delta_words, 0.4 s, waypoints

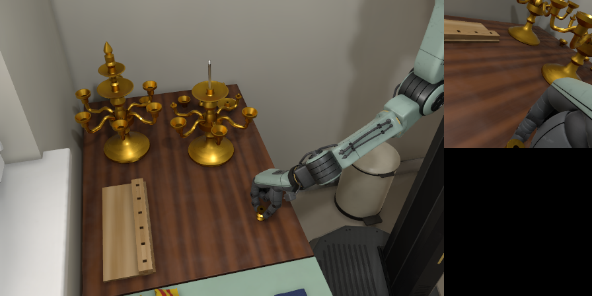R 119 970 794, -16 98 -13, -68 -1 73, 4, tips 20 38 148, 22 70 150, 8 52 85, -13 48 76. Base. Camera 1009, 0 68 74, 100 0 0

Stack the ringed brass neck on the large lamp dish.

R left 5 up 46 away 6 close 4t501512497i502489496m500500495r500501496
